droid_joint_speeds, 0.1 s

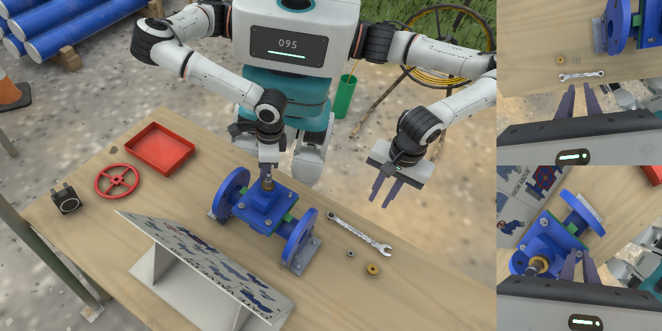R joints 108 11 -108 100 -74 73 161, 392 8 169, 0 1 -100, -97 -24 0, 16. L joints 114 63 -109 111 -79 88 -156, 419 307 213, 0 0 -100, -37 -93 0, 23. Torso joints 352. Base. Camera 991 87 962, -61 -13 -78, -24 97 3

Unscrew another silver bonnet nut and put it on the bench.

[-0.05, 0.00, 0.03, 0.01, -0.03, 0.02, -0.30, 1.00, 0.00, 0.00, 0.00, 0.00, 0.00, 0.00, 0.00, 0.82, 0.000, 0.000, 0.000, 0.00]
